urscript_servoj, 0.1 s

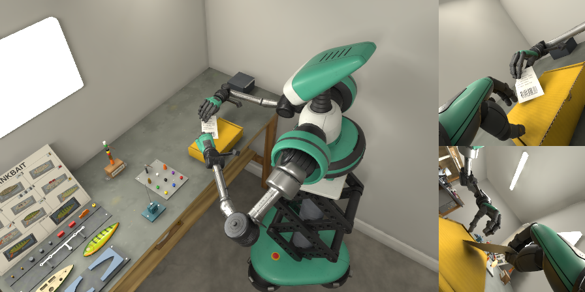R joints 44 14 -14 60 115 -84 -104, 566 -43 113, 19 85 -49, -25 52 81, 0, tips 16 43 124, 21 55 126, 4 52 125, -12 49 122, -28 50 109. L joints 37 63 -52 122 43 -15 20, 493 79 94, 40 -43 -81, -57 57 -59, 43, tips 14 -9 125, 24 -67 125, 6 -67 125, -10 -40 66, -22 -39 60. Torso joints 244. Base. Camera -87 992 1230, 34 -59 -73, -89 -46 -4
servoj([0.7703, 0.2414, -0.2523, 1.0494, 2.0047, -1.4721, -1.8180]) # right
rq_move(255) # right
set_thumb([0.016, 0.043, 0.124]) # right
set_index([0.021, 0.055, 0.126]) # right
set_middle([0.004, 0.052, 0.125]) # right
set_ring([-0.012, 0.049, 0.122]) # right
set_little([-0.028, 0.050, 0.109]) # right
servoj([0.6501, 1.0975, -0.9035, 2.1267, 0.7546, -0.2651, 0.3411]) # left
rq_move(140) # left
set_thumb([0.014, -0.009, 0.125]) # left
set_index([0.024, -0.067, 0.125]) # left
set_middle([0.006, -0.067, 0.125]) # left
set_ring([-0.010, -0.040, 0.066]) # left
set_little([-0.022, -0.039, 0.060]) # left
set_torso([0.244])
set_base([0.000, 0.000, 0.0000])

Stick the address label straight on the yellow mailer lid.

servoj([0.7623, 0.2375, -0.2432, 1.0712, 2.0265, -1.4688, -1.7502]) # right
set_thumb([0.014, 0.054, 0.120]) # right
set_index([0.020, 0.046, 0.122]) # right
set_middle([0.004, 0.049, 0.123]) # right
set_ring([-0.013, 0.047, 0.121]) # right
servoj([0.3421, 1.1013, -0.6533, 2.2001, 0.5620, -0.1329, 0.4545]) # left
rq_move(168) # left
set_thumb([0.014, -0.024, 0.125]) # left
set_little([-0.021, -0.039, 0.059]) # left
set_base([0.000, 0.000, -0.0002])
